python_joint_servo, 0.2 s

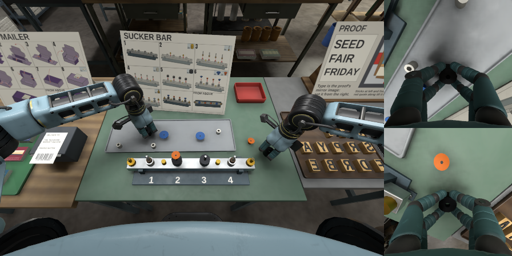R joints 101 74 -123 127 -102 70 -72, 360 -279 36, -1 0 -100, 59 -81 0, 3, tips 20 -10 129, 19 10 129, -19 13 130, -19 -13 130. L joints 70 47 -87 104 -106 82 98, 453 180 24, 0 1 -100, 76 65 0, 7, tips 19 11 130, 19 -12 130, -19 -12 130, -19 13 130. Torso joints 735. Base. Head 0 57. Camera 123 -1 561, 54 0 -84, 0 -100 0
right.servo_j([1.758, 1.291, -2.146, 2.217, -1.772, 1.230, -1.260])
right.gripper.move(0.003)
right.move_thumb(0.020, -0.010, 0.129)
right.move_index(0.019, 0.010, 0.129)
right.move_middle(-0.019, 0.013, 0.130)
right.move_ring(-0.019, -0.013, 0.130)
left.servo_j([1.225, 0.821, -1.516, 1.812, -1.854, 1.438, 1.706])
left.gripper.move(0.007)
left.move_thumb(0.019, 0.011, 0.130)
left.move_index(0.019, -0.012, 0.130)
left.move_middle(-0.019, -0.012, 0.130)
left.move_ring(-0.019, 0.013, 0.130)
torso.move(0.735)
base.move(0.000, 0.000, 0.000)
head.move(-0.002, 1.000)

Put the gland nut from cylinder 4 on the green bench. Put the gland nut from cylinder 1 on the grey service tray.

right.servo_j([1.718, 1.276, -2.158, 2.198, -1.812, 1.188, -1.253])
right.gripper.move(0.000)
right.move_thumb(0.019, -0.006, 0.127)
right.move_index(0.019, 0.002, 0.126)
right.move_middle(-0.019, 0.003, 0.126)
right.move_ring(-0.019, -0.003, 0.126)
left.servo_j([1.225, 0.822, -1.516, 1.814, -1.856, 1.437, 1.707])
left.gripper.move(0.000)
left.move_thumb(0.018, 0.009, 0.129)
left.move_index(0.020, -0.006, 0.128)
left.move_middle(-0.018, -0.007, 0.128)
left.move_ring(-0.018, 0.006, 0.128)
head.move(-0.004, 1.000)
